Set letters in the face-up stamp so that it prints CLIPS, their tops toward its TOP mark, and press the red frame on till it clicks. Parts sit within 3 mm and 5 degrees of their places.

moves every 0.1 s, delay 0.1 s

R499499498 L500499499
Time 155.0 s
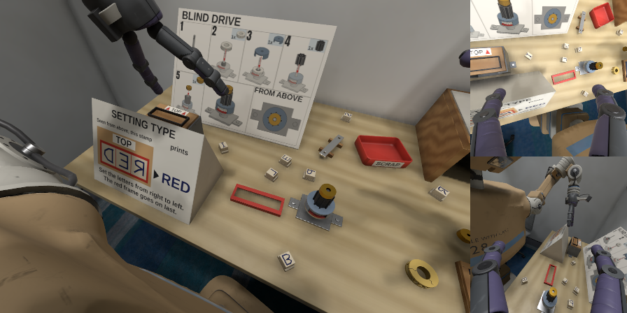C549 R556526282402517514511481598126t500426646i500574647e622537219 L479543324541591512581470449126t500575646i500426647e396491299 E537548

R499497498 L500497499
R500494499e498495502 L499494498e501493498
R500490498e497490503 L499490498e501488497
R499486498e497486503 L500485498e501483497
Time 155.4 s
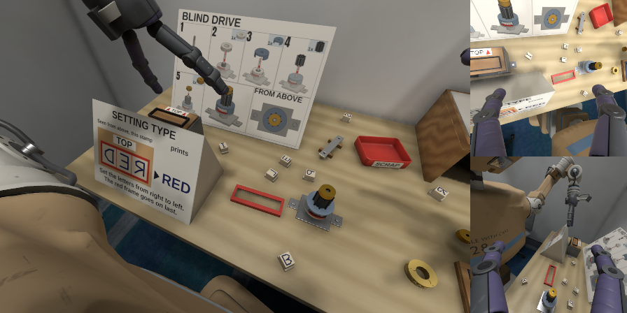C549 R556525282402517514511481598126t500426646i500574647e622538220 L479543325541591512581470449126t500575646i500426647e396491299 E537548

R499482498e497481502 L500482499e502479497
R499477498e497477502 L499477499e501476496
R499475498e496475503 L499474498e502475496
R499474499e496474503 L500473499e502474496
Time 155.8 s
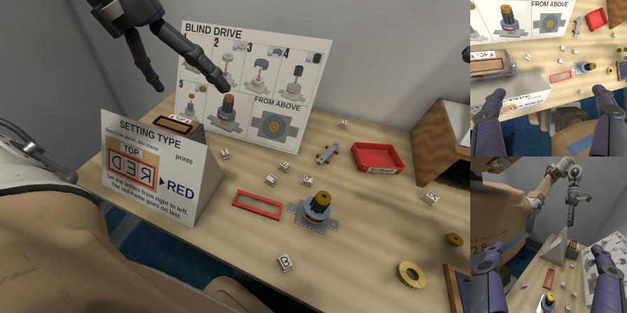C549 R557524283402517514511481598126t500426646i500574647e621536222 L480542326541591512581470449126t500575646i500426647e397489297 E537548

R499475499e496474503 L500476499e502475497
R500477499e497476502 L500478499e502476498
R500479498e498477501 L500478499e501477499
R499479498e498477501 L500478499e501477499
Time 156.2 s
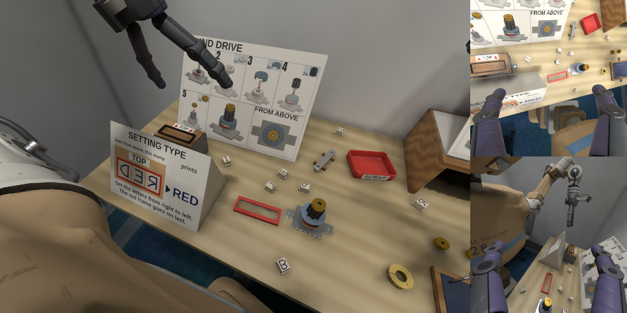C549 R558523284402517514511481598126t500426646i500574647e621536223 L481542326541591512581470449126t500575646i500426647e398489297 E537548

R499479498e498477501 L500479498e501477499
R499478498e498477501 L500478498e501477499
R500479498e498477501 L499479499e501478500
R500478498e498476502 L499477499e501477499
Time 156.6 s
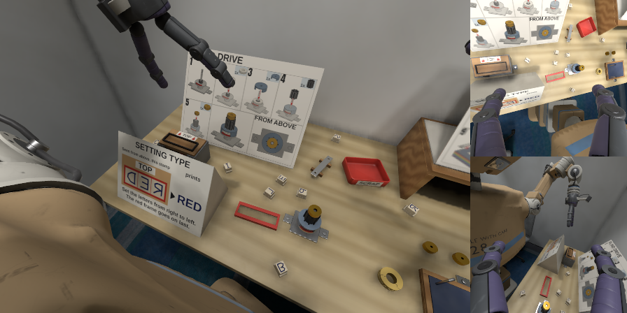C549 R558524285402517514511481598126t500426646i500574647e621536224 L481542327541591512581470449126t500575646i500426647e398489297 E537548

R499479499e498477501 L500478499e501478500
R499479499e498477501 L500479499e502478500
R499478498e498478501 L500479498e502478499
R499478498e498478502 L500478498e502478499
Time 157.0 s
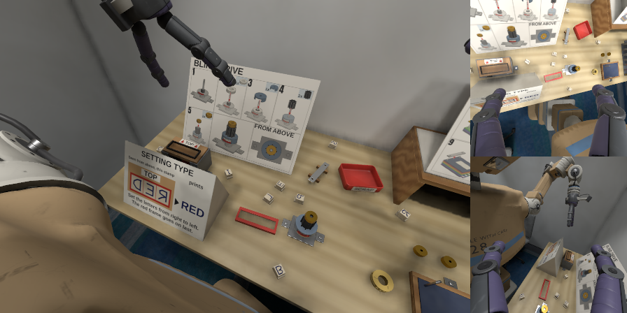C549 R559524286402517514511481598126t500426646i500574647e620536225 L482542328541591512581470449126t500575646i500426647e399488297 E537548

R500480498e498478501 L500479498e502478500
R500481498e498479501 L500481499e501479501
R499479498e498478501 L500479499e501478500
R499478498e498478502 L499478499e501478499
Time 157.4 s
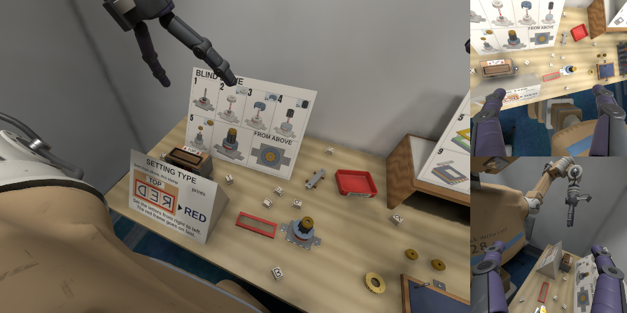C549 R559524286402517514511481598126t500426646i500574647e620535226 L482542328541591512581470449126t500575646i500426647e399488297 E537548

R499478498e498477502 L499478498e502478499
R499480498e498478501 L500479498e502478500
R499478498e498477501 L500478499e502477500
R500478498e498477502 L500478499e502477500
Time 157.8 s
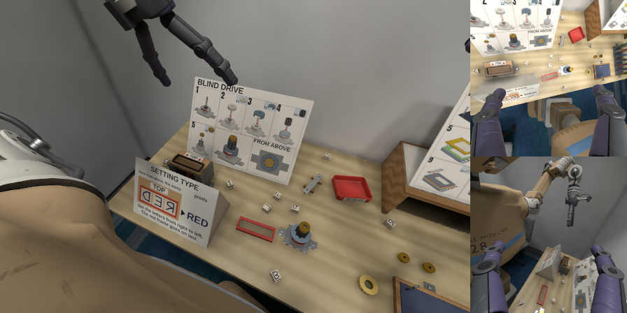C549 R560524287402517514511481598126t500426646i500574647e620535226 L482542329541591512581470449126t500575646i500426647e400487296 E537548

R499478498e498478502 L500478498e502478500
R499480498e499479501 L500479498e502479500
R499481498e499479501 L500480499e502479500
R500482498e499480501 L499481499e501479501
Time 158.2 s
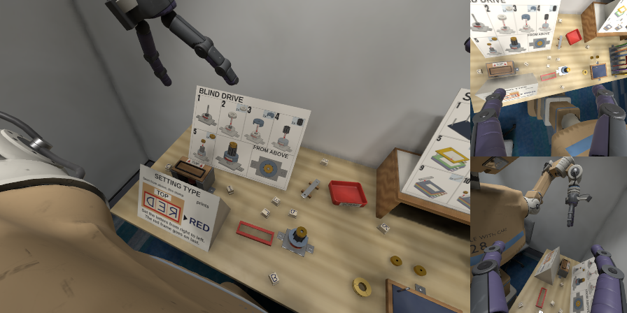C549 R560524287402517514510481598126t500426646i500574647e619535227 L483542329541591512581470449126t500575646i500426647e400487296 E537548

R499484498e500482500 L499484498e501479502
R499488498e500486500 L500488498e501484502
R499493498e500491500 L500492499e502490501
hold
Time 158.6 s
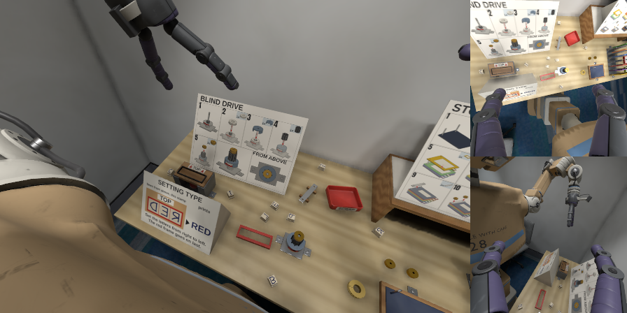C549 R560526287402517514511481598126t500426646i500574647e619536227 L483544329541591512581470449126t500575646i500426647e400486296 E537548

R500498498
L500498498
hold
R499498498
B500502500
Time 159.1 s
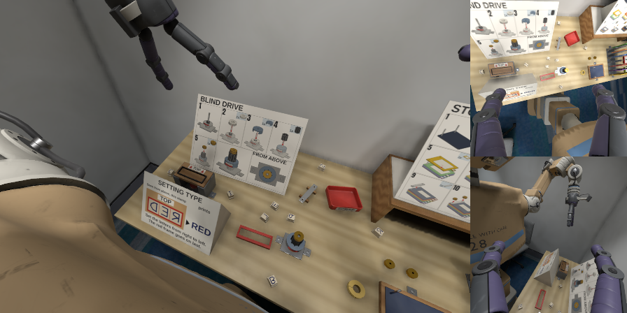C549 R560526287402517514511481598126t500426646i500574647e620535227 L483544329541591512581470449126t500575646i500426647e400486296 E537548

B499510499
B499521497
B498533495
B498544493
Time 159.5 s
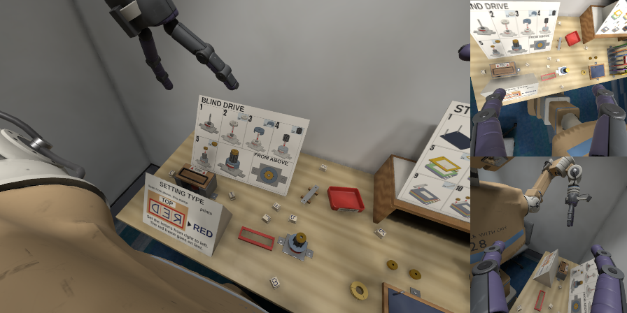C549 R560526287402517514511481598126t500426646i500574647e618535228 L482544329540591512581471449126t500575646i500426647e399486297 E537548

B497551492
B497554492
B497556492
B498552493
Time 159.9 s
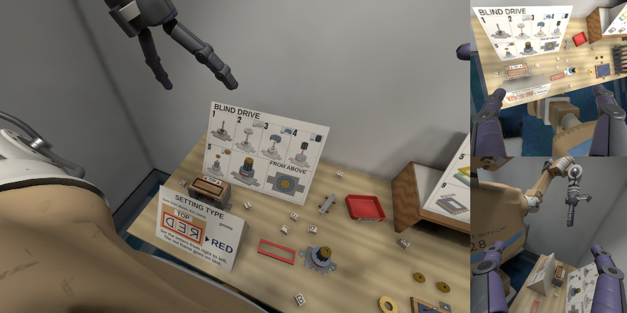C549 R560526287402517514511481598126t500426646i500574647e619535227 L482544329541591512581470449126t500575646i500426647e400486296 E537548

B498548493
B498538495
B498526497
B499513498
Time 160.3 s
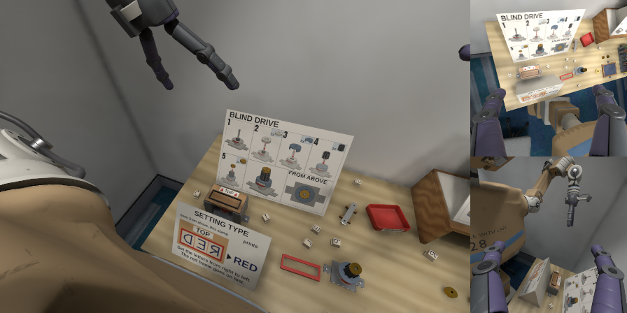C549 R560526287403517514511481598126t500426646i500574647e621535226 L483544329541590512581470450126t500575646i500426647e401486295 E537548

hold
hold
hold
hold
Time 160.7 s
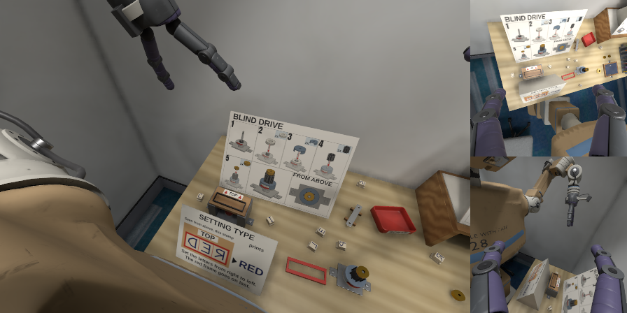C549 R561526287402517514511481598126t500426646i500574647e620535227 L483544329540591512581471449126t500575646i500426647e401485296 E537548

hold
hold
hold
hold
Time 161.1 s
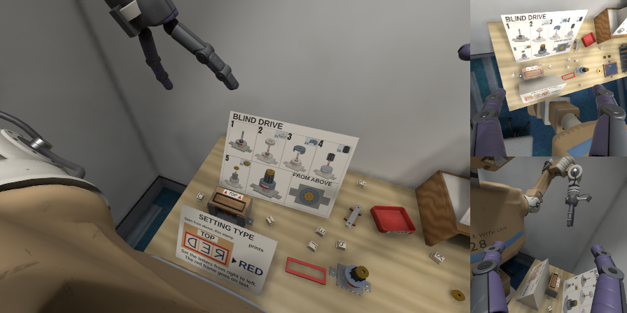C549 R560526287403517514510481598126t500426646i500574647e620535227 L483544329541591512581470449126t500575646i500426647e400486296 E537548

hold
L498504501495493499500t500498500i500503500
L495511504490485498500t500488500i500512500
L492518508484476497500t500488500i500512500
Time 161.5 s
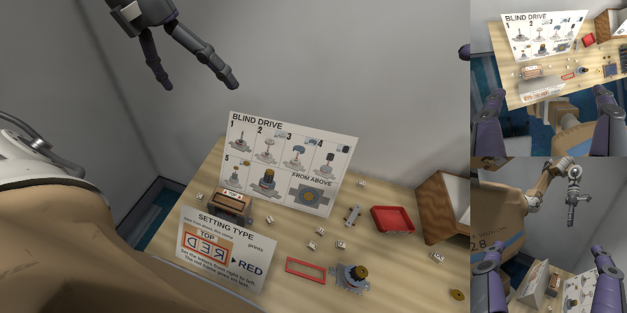C549 R560526287402517514511481598126t500426646i500574647e619535227 L482545330541591511583469453126t500574646i500427647e400486297 E537548

L490523510480470497500t500489500i500511500
L489527511477465497500t500493500i500511500
L489530512476462498500t500494500i500511500
L489532511475461499500t500495500i500511500
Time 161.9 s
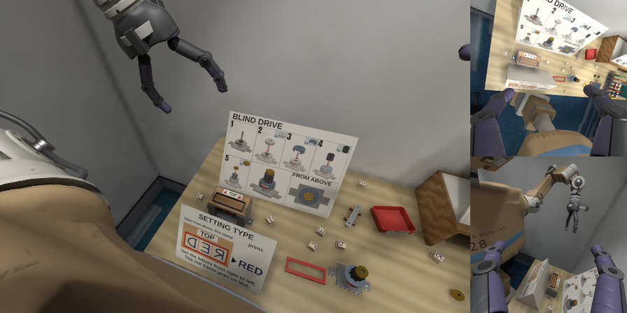C549 R560526287403517514511481598126t500426646i500574647e619535227 L479555334542591502591458502103t500560646i500441647e397493304 E537548

L489532510476462499500t500494500i500511500
L489534509475461500500t500493500i500511500
L489534508475461501500t500492500i500511500
L490535508475461502500t500492500i500511500
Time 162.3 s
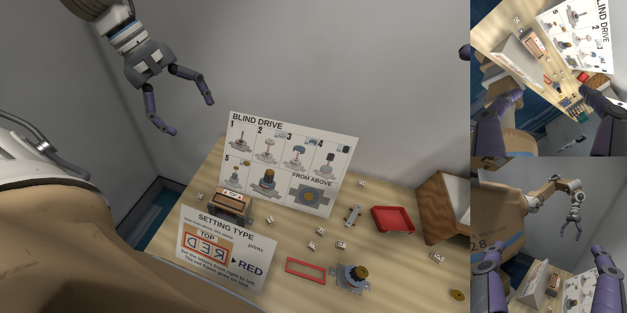C549 R560526287403517514511481598126t500426646i500574647e620535227 L474571339545589492565474571079t500552646i500456647e393507314 E537548

L491534507476462503500t500492500i500512500
L491536506475461503500t500492500i500512500
L492535506475462504500t500492500i500505500
L492536506474462505500t500489500i500506500
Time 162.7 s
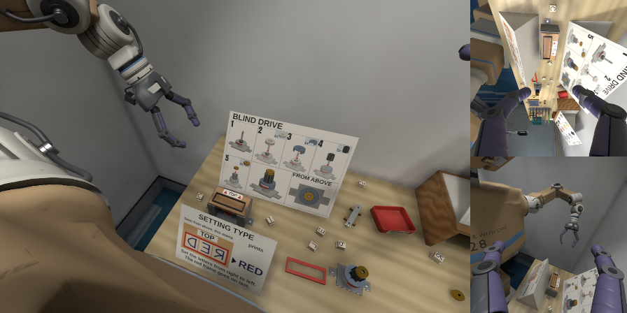C549 R560526287403517514511481598126t500426646i500574647e620535227 L470585343549586486521504598059t500543646i500467647e392516318 E537548

L492537505474462505500t500488500
L493538504474461506500t500497499i500506499
L494537503474461506500t500488497i500520494
L494536503474462507500t500495499i500506499
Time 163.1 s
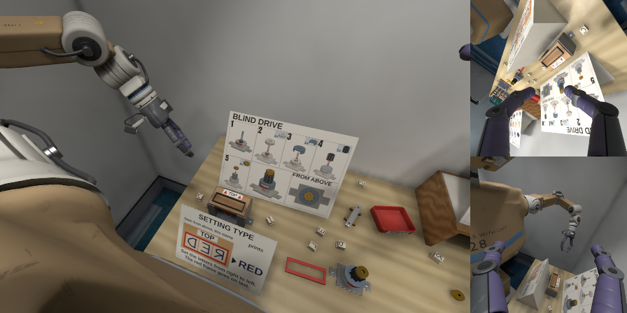C549 R560526287403517514511481598126t500426646i500574647e620535227 L468602346552583480465542584041t500531646i500473647e391529322 E537548

L495536503474463507500t500486497i500515495
L496538503473462508500t500502502i500489503
L497537503474463508500t500503501
L498536503474463508500t500506502
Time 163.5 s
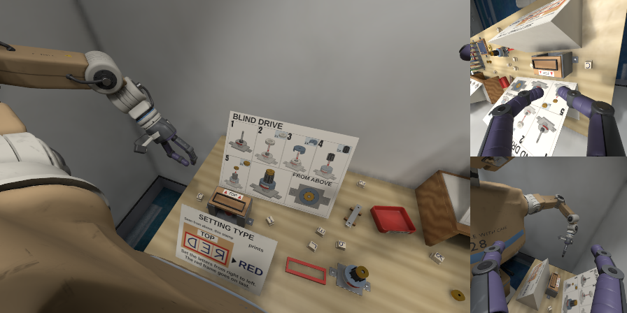C549 R560526287403517514511481598126t500426646i500574647e620535227 L466619348555580477425560529019t500521644i500485643e394533326 E537548

L498535503474463508500e520506517
L499528501479470506500i500498500e521504516
L500521500484477505500e521502515
L501515500489483504500e533495520
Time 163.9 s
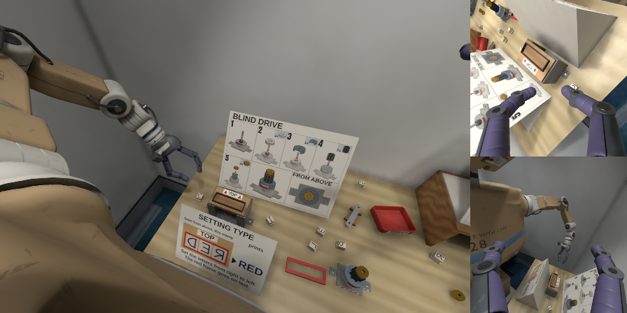C549 R560526287403517514511481598126t500426646i500574647e620535226 L464635349558578476420550467037t500527646i500473647e402535332 E537548

L501506499495491502500e531491517
L501498499499497500500e517493508
hold
hold
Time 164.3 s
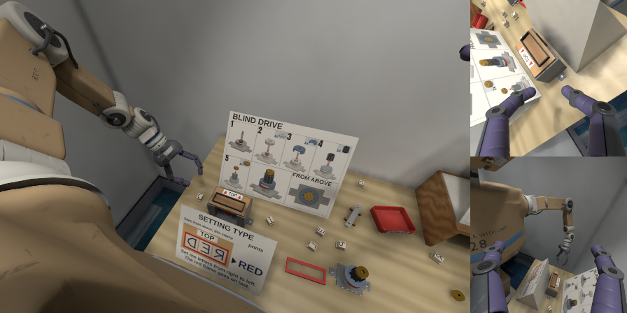C549 R560526287402517514511481598126t500426646i500574647e619535226 L464639350558578477425542449038t500527646i500473647e412532338 E537548

hold
hold
hold
L500497498
L500496497
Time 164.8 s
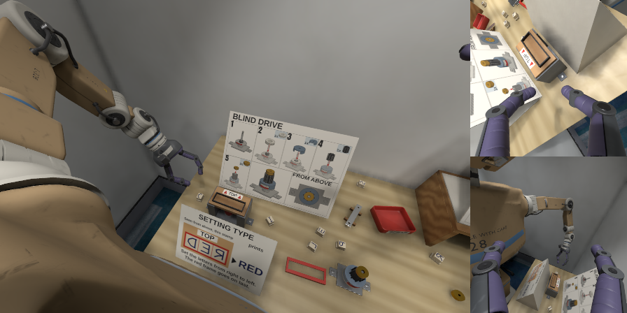C549 R560526287402517514511481598126t500426646i500574647e620535226 L464639350559578477425542449038t500527646i500473647e412532338 E537548

hold
hold
hold
hold
L497498502500499501500
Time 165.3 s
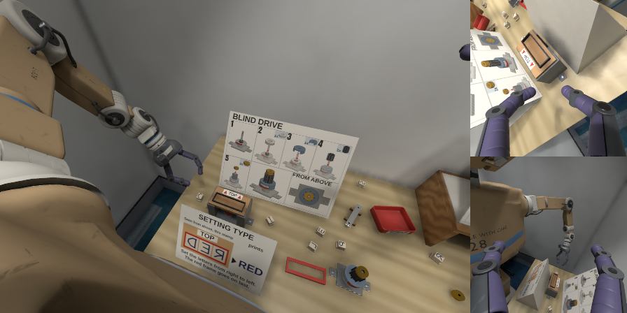C549 R560526287403517514511481598126t500426646i500574647e620535226 L464638349559578477425542449038t500527646i500473647e412532338 E537548

L490497509502496502500
L482496516503493503500
L475494521504490504500e484498491
L468494524504488505500e479498487
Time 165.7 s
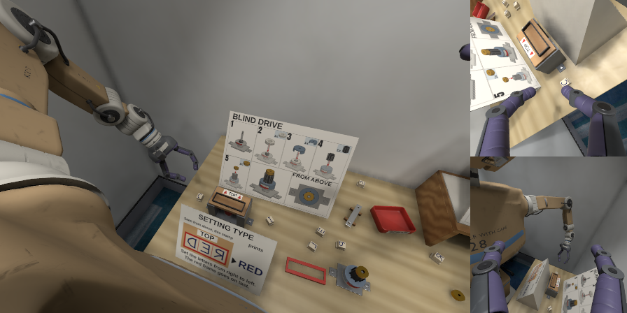C549 R560526287402517514511481598126t500426646i500574647e620535226 L459638355558580484427541445038t500527646i500473647e410531336 E537548

L463495525503485506500e477501485
L461498522502483506500e477505484
L461501517500482505500e476510482
L463505510498481503500e477515481
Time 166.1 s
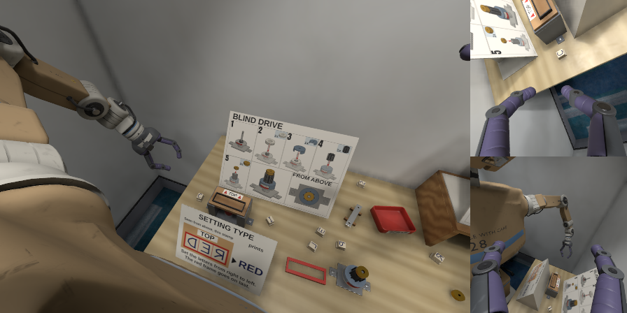C549 R560526287402517514511481598126t500426646i500574647e620535226 L443637366553585499438538431038t500527646i500473647e399531330 E537548

L469511503496481502500e479522481
L480516495493482501500e483528483
L493519488491485499500e489533486
L505522484489487497500e495537490
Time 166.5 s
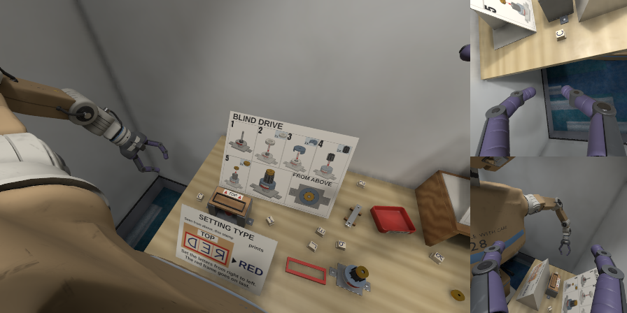C549 R560526287402517514511481598126t500426646i500574647e620535227 L432644367551586506459531414038t500527646i500473647e391540322 E537548

L518522481488490496500e502537496
L530519480488495496500
L536516479488498496500
L541511480488500496500
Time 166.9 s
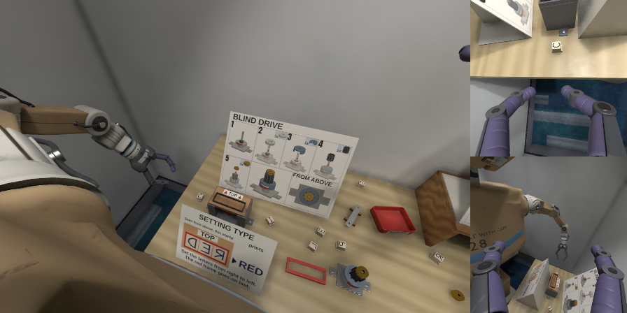C549 R560526287403517514511481598126t500426646i500574647e620535227 L441654360556583497472516406038t500527646i500473647e391556319 E537548

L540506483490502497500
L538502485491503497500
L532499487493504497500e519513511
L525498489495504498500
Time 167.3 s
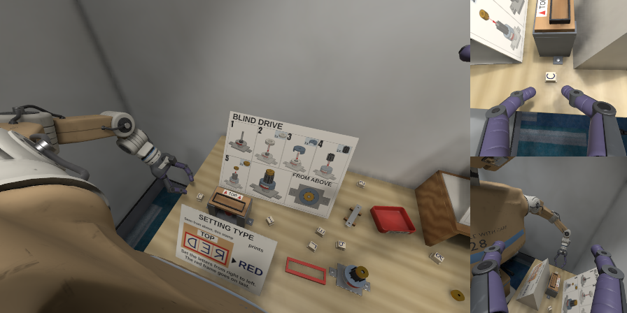C549 R560526287403517514511481598126t500426646i500574647e620535226 L457657353560579484469504405038t500527646i500473647e398568322 E537548

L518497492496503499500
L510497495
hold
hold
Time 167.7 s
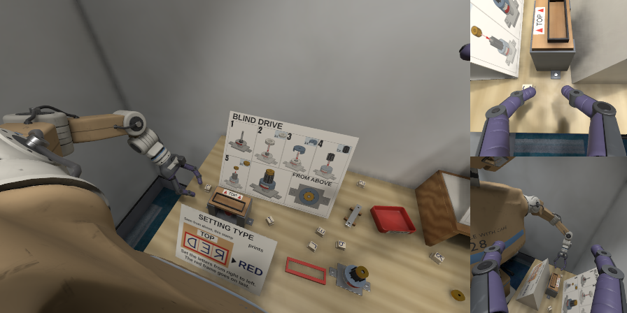C549 R560526287403517514511481598126t500426646i500574647e620535226 L464656351560577478466500406038t500527646i500473647e403570324 E537548

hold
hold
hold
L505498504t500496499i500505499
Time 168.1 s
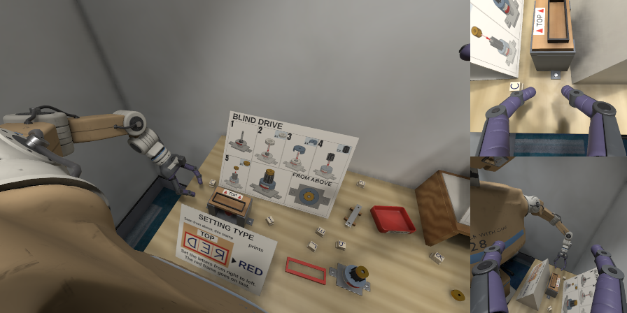C549 R560526287402517514511481598126t500426646i500574647e620535227 L464656351560577478466500406038t500527646i500473647e403570324 E537548

L509498510t500486496i500519494
L513499514501501501500t500494499i500509498
L515499516501501502500t500485495i500522492
L516498517501501502500t500506502i500492503
